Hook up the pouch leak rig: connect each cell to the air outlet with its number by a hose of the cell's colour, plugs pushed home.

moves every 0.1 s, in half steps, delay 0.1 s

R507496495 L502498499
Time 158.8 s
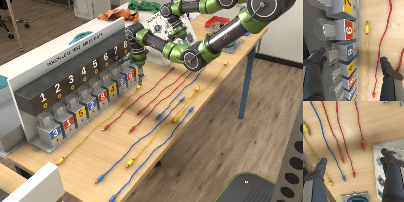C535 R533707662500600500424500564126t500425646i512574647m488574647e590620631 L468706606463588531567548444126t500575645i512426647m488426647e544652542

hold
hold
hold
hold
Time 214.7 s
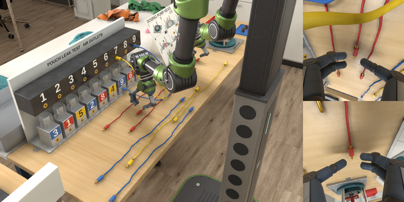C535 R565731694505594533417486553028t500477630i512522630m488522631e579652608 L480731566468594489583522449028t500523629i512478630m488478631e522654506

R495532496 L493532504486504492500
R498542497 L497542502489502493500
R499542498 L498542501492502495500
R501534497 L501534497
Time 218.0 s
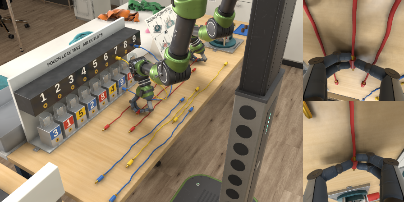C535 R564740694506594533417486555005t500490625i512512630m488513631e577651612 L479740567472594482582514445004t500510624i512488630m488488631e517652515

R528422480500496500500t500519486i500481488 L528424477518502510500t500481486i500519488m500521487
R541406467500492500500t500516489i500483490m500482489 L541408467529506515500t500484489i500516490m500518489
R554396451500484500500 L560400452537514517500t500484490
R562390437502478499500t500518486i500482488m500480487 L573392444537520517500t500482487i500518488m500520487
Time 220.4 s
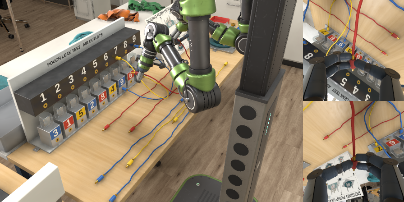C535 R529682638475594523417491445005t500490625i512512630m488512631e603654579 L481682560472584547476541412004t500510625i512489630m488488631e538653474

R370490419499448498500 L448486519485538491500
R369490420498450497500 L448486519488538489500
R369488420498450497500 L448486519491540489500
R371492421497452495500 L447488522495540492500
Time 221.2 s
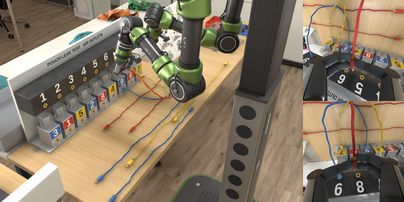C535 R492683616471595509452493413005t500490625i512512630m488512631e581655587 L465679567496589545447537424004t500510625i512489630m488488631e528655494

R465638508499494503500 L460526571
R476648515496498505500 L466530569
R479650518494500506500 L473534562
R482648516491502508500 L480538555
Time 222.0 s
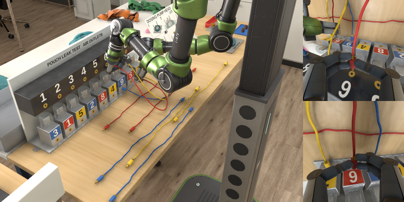C535 R480726618468595502457487411005t500490625i512512630m488512631e575654588 L455689586499589546443537427004t500510625i512489630m488488631e518654507

R494546506 L495506510
hold
hold
R502500499
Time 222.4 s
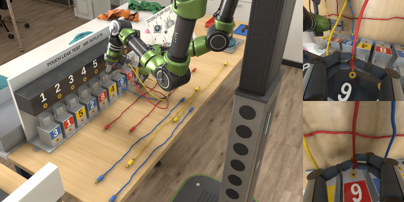C535 R479734619467594501457486411005t500490625i512512630m488512631e572654589 L454690588499589546443537427004t500510625i512489630m488488631e517653509

hold
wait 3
L504498500
hold
hold
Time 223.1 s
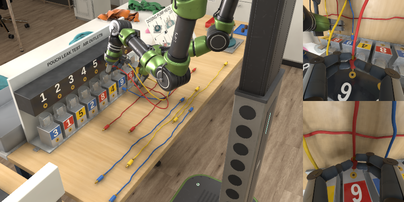C535 R479734619466594502457486411005t500490625i512512630m488512631e572654589 L454690588499589546443537427004t500510625i512489630m488488631e517653509

hold
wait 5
R497498502500502500500 L496498505499500498500
R490498506500504500500 L489498509498498497500
R481496512500506500500 L481498515496498493500
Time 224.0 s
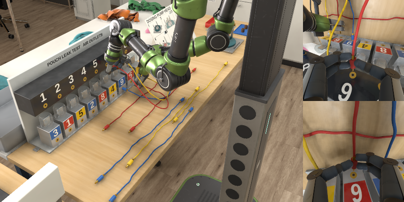C535 R479734619467594502457486411005t500490625i512512630m488512631e572654589 L454690589499589546443537427004t500510625i512489630m488488631e516653509

R476496515500506500500 L476500515495498492500
R476496515 L475500516
R478498514 L478500514
R481498512 L480498513
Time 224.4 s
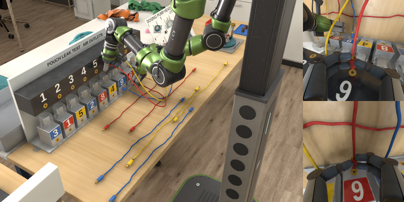C535 R475734621467594503454486412005t500490625i512512630m488512631e567653590 L450691591502590543445537426004t500510625i512489630m488488631e512652514

R483498511 L483498511
hold
hold
hold
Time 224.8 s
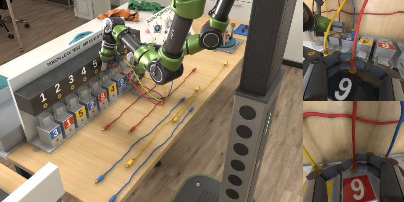C535 R473734622467594502454486412005t500490625i512512630m488512631e564652591 L448690592503590543445537425004t500509625i512489631m488488631e510651516

R495498503
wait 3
R486498509 L488498508
R478498514 L480498513
R470496519 L473498517
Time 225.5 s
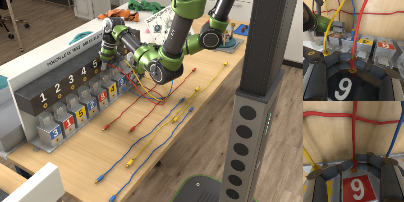C535 R473734622467594503454486412005t500490625i512512630m488513631e563652591 L448690593503590543445537425004t500509625i512489631m488487631e510650517

R466498521 L471500518
R463496524 L470498519
R459496526 L466500521
hold
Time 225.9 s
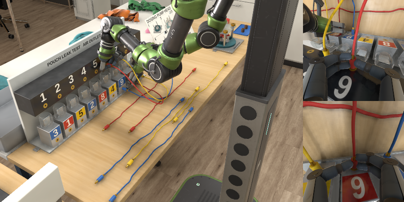C535 R470734624467594503454487412005t500491625i512512630m488513631e559651592 L446690594503590543445537426004t500510625i512489630m488488631e508649519

hold
R475498516 L481500515
R481498512 L486500511
R488498508 L493500507
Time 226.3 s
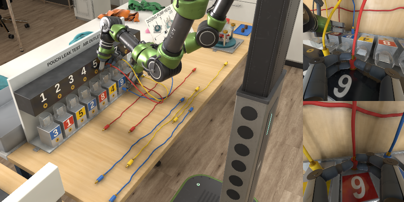C535 R470734624467595502454487412005t500491625i512512630m488513631e558650592 L445690594503590543445537426004t500509625i512489630m488487631e507649520

R495498503 L495500503
R495498503 L495500503
hold
hold
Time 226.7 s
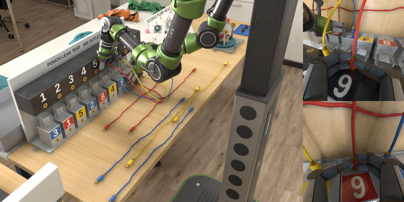C535 R470734624467594503454486412005t500491625i512512630m488513631e560651592 L445690594503590543445538426004t500509625i512489630m488487631e508649518

hold
R495498503 L496500505t500481485m500522485
Rt500513491i500487491m500485490 L498500504t500487491i500513491m500515490
R497498502t500499500i500500497m500498496 L499502503t500501500i500500497m500502496
R498498501t500488504i500509500m500508499 L500502500t500512504i500490500m500492499
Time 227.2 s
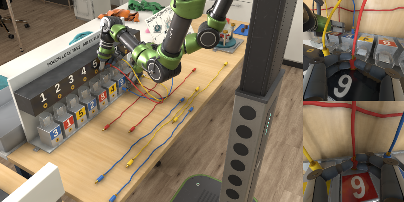C535 R470734624467594503454486412005t500490625i512512630m488513631e561651592 L445690594503590543445537426004t500510625i512489630m488487631e508650518

Rt500486505i500511501m500510500 Lt500514505i500489500m500490500
Rt500485505i500510502m500510501 Lt500515505i500489501m500490501
Rt500494502i500505501m500505501 Lt500506502i500495501m500495501
Rt500499500i500501500 L506496498t500501501i500499501
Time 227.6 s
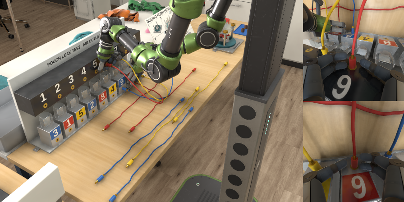C535 R470734624467594503454486412029t500476630i512522631m488521630e561651592 L445691594503590543445537425029t500524629i512478630m488478630e508650518

R502498496
Lt500499500i500501500
Lm500500501
Rm500499500 Lm500501500
R503494498503500498500 L501488490
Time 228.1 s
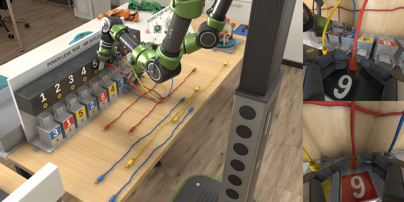C535 R470734624467594503454486412029t500476630i512523631m488523631e561651592 L446690594503590543445537425029t500524630i512478631m488477631e508650518

R506482491510500494500 L501470471
R512458485514500491500 L497454447
R519426478515500490500 L492450427
R526398474 L489458419
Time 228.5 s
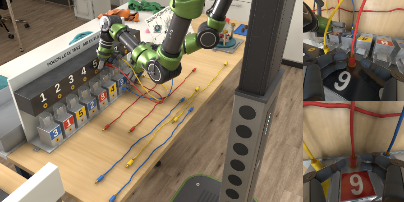C535 R470732623469595506454490412029t500476630i512523631m488522631e561651591 L445687591503590543445537425029t500524630i512478631m488478631e509650516

R531376473507500496500 L492472427
R534362476 L495482444
R535356477 L500490460
R537356479 L502494470
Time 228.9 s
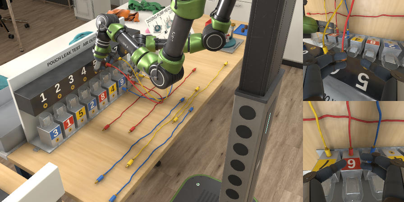C535 R474715620471595511454496411029t500476630i512523630m488522631e568653589 L444682580503590544445538426029t500524630i512478631m488478631e511652511

R535358480 L503496475
R531370482 L502496477
R528384485 L503494479
R523414488
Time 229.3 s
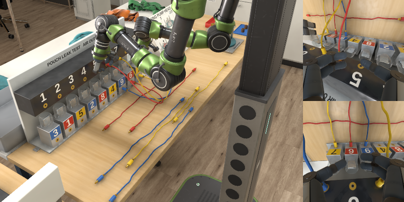C535 R480693617472595511454496411029t500476630i512523630m488522631e572654588 L444681575503590543445538425029t500524630i512478631m488478631e512652509

R514448491
L502498496
R503490498
hold
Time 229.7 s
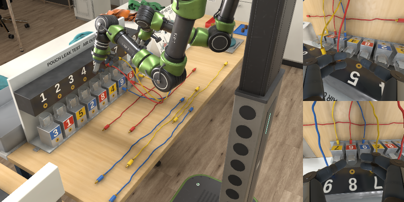C535 R482682615472595511454496411029t500476630i512523630m488522631e572654588 L444681574503590543445538425029t500524630i512478631m488478631e513653508

hold
hold
hold
R511500507500510500500 L508506490500490500500
R522502512499518503500 L514512481497480499500
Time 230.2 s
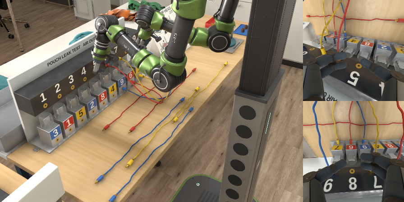C535 R482682615472595511454496411029t500476630i512523630m488522631e572654588 L444681574503590543445537425029t500524630i512478631m488478631e513653508

R536504520502528506500 L521522470496468500500
R547506525503534512500 L527526461493460500500
R553508528505536516500 L531530456491454501500
R555508531505536518500 L534534452491450501500
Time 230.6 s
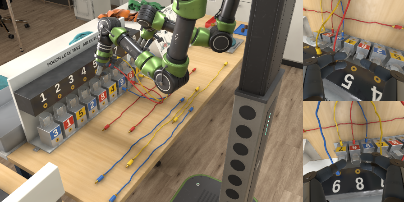C535 R486683618471595515444495418029t500476630i512523630m488522631e575654588 L446684570497591542456536418029t500524630i512478631m488478631e516654506

R559508533504538521500 L534536450493448504500
R561510537504540521500 L532540446495448508500
R559514545502544522500 L524544449499448510500
R557516552500546519500 L517546452499448510500
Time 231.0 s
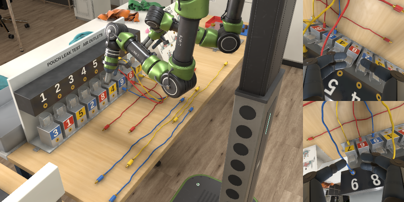C535 R495684623465591523429490430029t500476630i512523630m488522631e584655587 L450689562485592536479532408029t500524630i512478631m488478631e522655500

R552520559499550517500 L507550455501448509500
R550522563498550515500 L500552460500448507500
R547528567497550514500 L497552462499450506500
R546534565496550512500 L494550464500450504500
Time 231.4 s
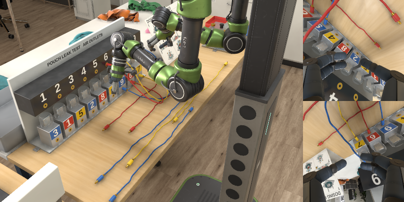C535 R503687632463587532415482451029t500476630i512523630m488522631e590655586 L452697555471591530504532405029t500524630i512478631m488478631e527655495

R545544564493552511500 L490548466499452503500
R543556560491552508500 L490546469501452502500
R540562560490552506500 L489546471501454502500
R539568558490552504500 L487544473501454502500
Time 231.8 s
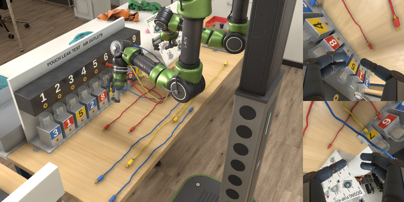C535 R510693642467586539406475476029t500476630i512523630m488522631e591655586 L450705550463590521528532410029t500524630i512478631m488478631e528655494

R538570559489552502500 L486544474500456500500
R538570559488552500500 L484544475499456498500
R536570560487552499500 L485544476499456498500
R536572560488552496500 L484544475498454497500
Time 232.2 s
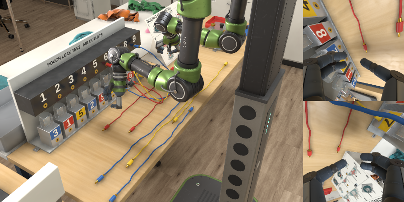C535 R515704652477588542404473504029t500476630i512523630m488522631e587655587 L448712546458590511549533419029t500524630i512478631m488478631e526655496

R534572564488550496500 L484544475498454497500
R534572564489550493500 L482544476495456496500
R529572560486548490500 L483548477493458493500
R526574552484544486500 L484552482491462489500
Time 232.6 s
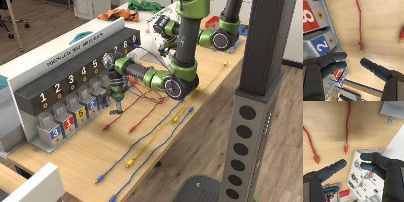C535 R521716662490591540408476532029t500476630i512523630m488522631e579655593 L445719542459591500568531433029t500524630i512478631m488478631e522655499

R520572539487534487500 L489556486487470487500
R514566526491522489500 L492556491486478485500
R510548512494512494500 L496542493490488488500
R505526504 L500522496495494492500
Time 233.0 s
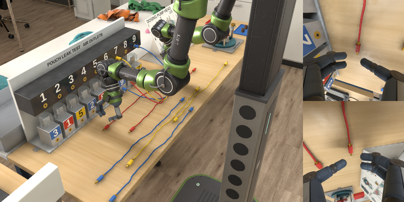C535 R524727669504594534416485552029t500476630i512523630m488522631e570652603 L442728539465593487580522445029t500524630i512478631m488478631e515654504

hold
hold
L502500499
hold
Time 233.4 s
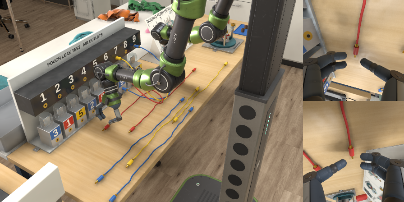C535 R525731670506594533417487554029t500476630i512523630m488522631e568651605 L442731539469594484583518447029t500524630i512478631m488478631e512653506

hold
R497514499501498502500 L500514504496498498500
R494528499 L500530507494498494500
R496538498 L500540507494498494500
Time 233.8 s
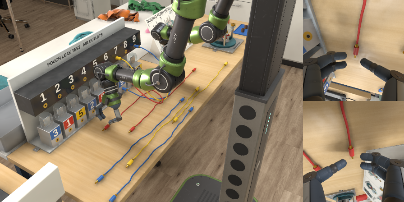C535 R525731670506594533417486554029t500476630i512523630m488522631e568651605 L442731539470594483583517447029t500524630i512478631m488478631e511653507

R496540498 L499540506
R499534498 L501536502
R502528499 L502528499
R503518498 L502518499
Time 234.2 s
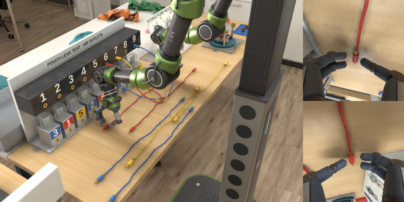C535 R524737670505594533416486553029t500476630i512523630m488522631e566651607 L442737540472594481584514447029t500524630i512478631m488478631e507651511

hold
hold
hold
hold
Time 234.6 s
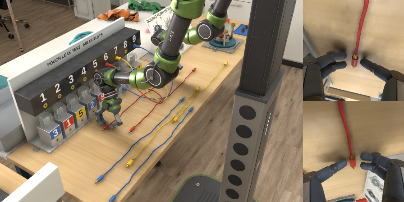C535 R524740670505594533416486553028t500477629i512523630m488522631e565650607 L442740540472594481584514447028t500523629i512478631m488478631e506651511

R500502500t500504501i500496500m500496500 L502502499t500496500i500504500m500504500
Ri500495500m500495500 L502504499t500495500i500505500m500505500
R500504500t500504500i500495500m500495500 Li500505500m500505500
R500506500t500505500i500495500m500495500 L502504499t500496501i500505500m500505500
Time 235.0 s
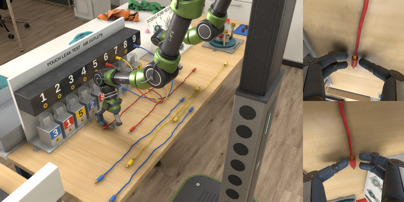C535 R524740670505594533416486553022t500480629i512520630m488519631e565650607 L442740540472594481584514447022t500520629i512480631m488481631e506651511

Ri500495500m500495500 Lt500496501i500505500m500505500
Rt500504501i500495500m500495500 Lt500496501i500505500m500505500
Rt500503501i500495500m500495500 Lt500496501i500505500m500505500
Rt500499501i500495500m500495500 Lt500496501i500505500m500505500
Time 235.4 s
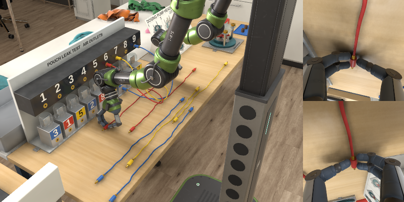C535 R524740670505594533416486553011t500485628i512514631m488513631e565650608 L442740540472594481584514447011t500515629i512486631m488486631e506651512

Rt500503498i500497498m500496498 Lt500501501i500505500m500500499
Rt500514491i500490494m500489493 Lt500495497i500504497m500505497
Rt500523482i500483489m500483488 Lt500485489i500511492m500513492
Rt500523481i500482488m500480486 Lt500477480i500518487m500519488
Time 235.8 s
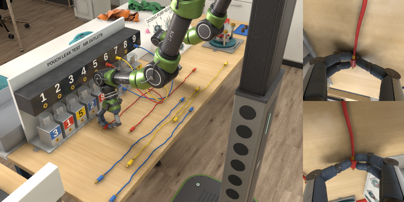C535 R524740670505594533416486553007t500487627i512511630m488511631e565650608 L442740540472594481584514447008t500514629i512489631m488488631e506651512

Ri500480487m500479485 Lt500476479i500520486m500521486
Rt500521484 Lt500479483m500522485
hold
hold
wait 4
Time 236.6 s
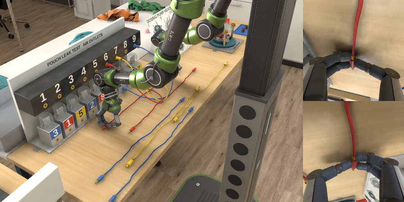C535 R524741670505594533416486553005t500490625i512512630m488512631e565650607 L442740540472594481584514447004t500510625i512489630m488487631e506651512

hold
R508476495 L507476493
R517450489502498499500 L516452488502502503500
R535422477503494501500t500520485i500481488m500480486 L536426475509506511500t500481486i500519487m500521486
R558406461504490502500t500517488i500484490m500482488 L561410461516514518500t500483489i500517489m500519488
R581406444504484507500 L586408445518518521500
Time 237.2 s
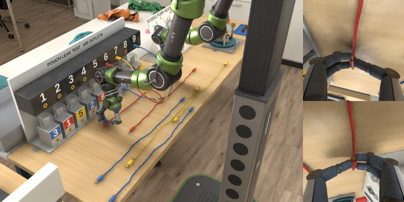C535 R526735669505594533416486552005t500490625i512512630m488512631e569652604 L444735539471594482583516446004t500510625i512489631m488487631e511652508

R595412430508480509500t500519486i500482489m500481487 L603412435516522521500t500481486i500519487m500520486
R604420422508478509500t500521484i500480487m500479485 L611420429512524519500t500480483i500521485m500522484
R606426421507476507500 L611426429509526514500
R603426420505474504500 L610426430505526511500
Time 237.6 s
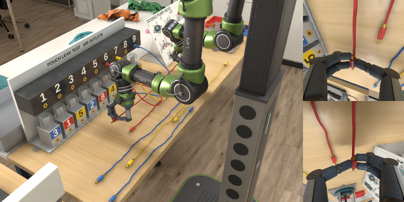C535 R539721659497593536412480543005t500490625i512512630m488512631e587655588 L458722531459591494574529440004t500509625i512489631m488487631e533655490

R593424419504472502500 L602422437504530510500t500480484
R561420428504466502500 L577420458501536509500
R524418440504460502500 L549418481501542509500
R492416453505454504500 L522418500498546508500
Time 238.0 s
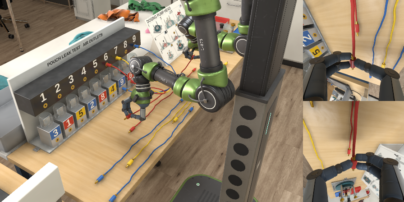C535 R553710647489592538407477529005t500490625i512512630m488512631e604653571 L473710521454589504562535430004t500509625i512489631m488487631e551650473

R473418461503450505500 L504418514496550509500
R465420463503450505500t500518487i500482489m500481487 L497418521496550509500
R460420464505450504500t500516490i500485491m500483489 L495420522495550510500
R458424463505448504500t500515491m500484490 L493424523494550509500
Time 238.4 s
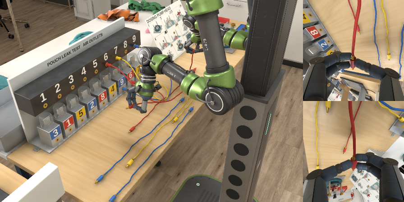C535 R550697640478591535403475505005t500490625i512512630m488512631e612650567 L476697523452587515540537416004t500509625i512489631m488487631e554648467

R452430462502448503500 L489432528493550507500
R438446461499448503500 L479446537492548503500
R423462461499448503500 L468462546490548499500
R412476461498448501500 L459476555490546495500
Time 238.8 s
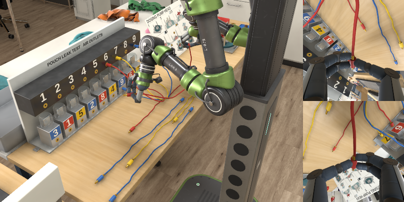C535 R543686634467590529406473478005t500490626i512512630m488512631e615650570 L474686527454586525515535408004t500509625i512489631m488487631e553648466

R407482462496448500500 L455484559490546492500
R403484462494448499500 L453486561492544491500
R403486460493448497500 L453488561492544488500
R403486460493448497500 L455486559492544488500
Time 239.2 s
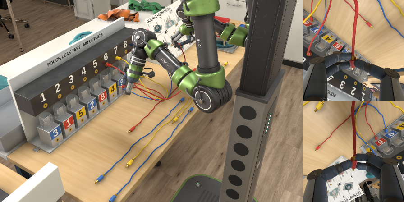C535 R528682628461590518416473453005t500490626i512512630m488512631e611652577 L468683536464588530493530405004t500509625i512489631m488487631e546652475

R403486460494450499500 L455486559494544487500
R406486460496450500500 L455486557497546492500
R409486461497448502500 L455486557501548494500
R410486462498448504500 L459488555504550500500
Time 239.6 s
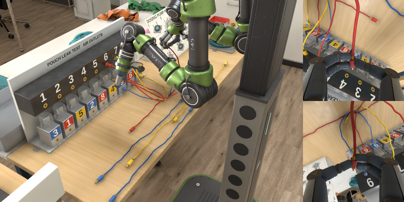C535 R515681623459591506429472435005t500490626i512512630m488512631e601654583 L462681544476591534475528407004t500509625i512489631m488487631e536655486

R411486464497450507500 L459496552506548501500
R409494472499458506500 L462528548506540501500
R408504485499468506500 L462566541504532502500
R410516500499480503500 L467604533
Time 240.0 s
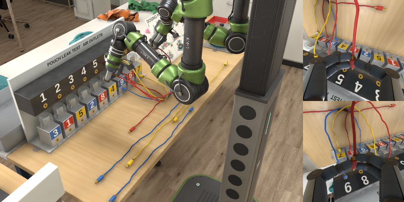C535 R500679617458590493450470419005t500490626i512512630m488512631e591655586 L455680553487591540452529417004t500509625i512489631m488487631e530655492

R417522510 L471626525
R429528515t500517488i500483490m500482488 L477638524
R439530515t500516489i500484490m500483489 L484642524
R450534515t500515490i500485491m500484490 L492642531
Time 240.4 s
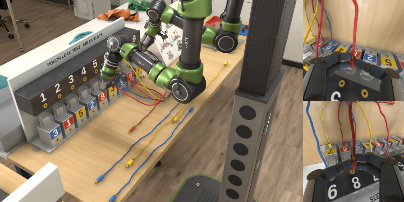C535 R485682617458590488460469414005t500490626i512512630m488512631e580655589 L449698559492590542443530423004t500509625i512489631m488487631e529655494

R460536516 L496640535
R468532513 L500630538
R475528513 L501616535
R479518511 L502592529
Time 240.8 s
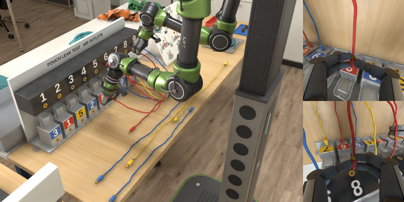C535 R478687619458590488460469414005t500490626i512512630m488512631e575654590 L447718564491590542443530423004t500509625i512489631m488487631e526655497

R485512510 L501568523
L501542513
hold
hold
